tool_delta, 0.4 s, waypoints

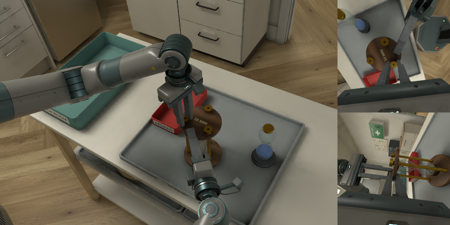R -29 832 620, -18 0 98, -1 100 0, 10. L -45 811 666, 0 100 0, -73 0 -69, 24. Base. Camera 1015, -9 76 65, 99 11 0

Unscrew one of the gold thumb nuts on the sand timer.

R500501500500500500490 L500500500500500507511 B500500500
